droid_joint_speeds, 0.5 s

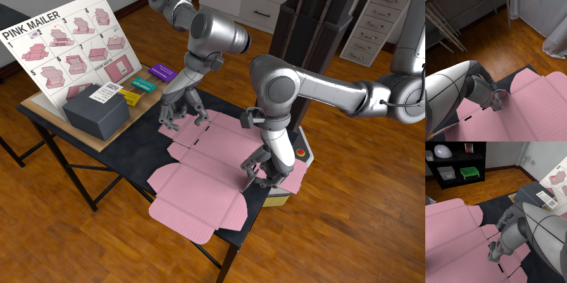R joints 31 19 -61 107 8 -97 120, 553 -10 819, 4 39 -92, 72 -65 -24, 23, tips 15 24 122, 17 78 124, 7 47 80, -11 44 71. L joints 20 23 -41 107 12 -113 147, 552 194 794, 24 -32 -92, 9 -93 35, 0, tips 18 -41 121, 19 -60 123, 7 -48 68, -11 -47 60. Torso joints 780. Base. Camera 877 293 1308, -52 -36 -78, -63 77 7

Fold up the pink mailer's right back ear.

[0.03, -0.14, 0.20, -0.24, 0.07, -0.23, 0.22, 0.78, 0.000, 0.000, 0.000, 0.000, 0.000, 0.000, 0.000, 0.000, 0.000, 0.000, 0.000, 0.000, -0.08, 0.33, -0.32, 0.36, -0.12, 0.46, -0.49, 0.89, -0.004, 0.018, 0.002, -0.004, -0.020, 0.002, 0.000, 0.002, 0.022, 0.000, 0.004, 0.019, -0.001, 0.000, 0.000, 0.000]
